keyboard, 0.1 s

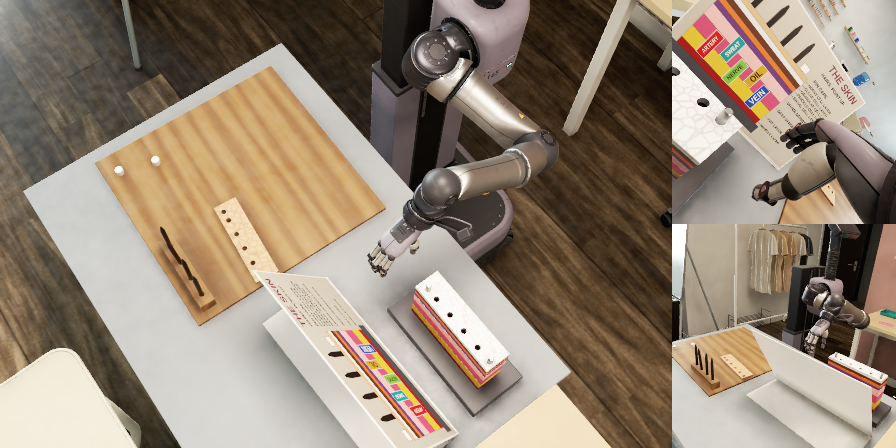R 89 1409 619, 0 100 0, -82 0 -57, 64, tips 13 1 105, 18 77 106, 3 77 105, -11 78 102. Base. Camera 1576, -2 90 45, 100 2 0

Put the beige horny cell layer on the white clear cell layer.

> a19 f7 w12
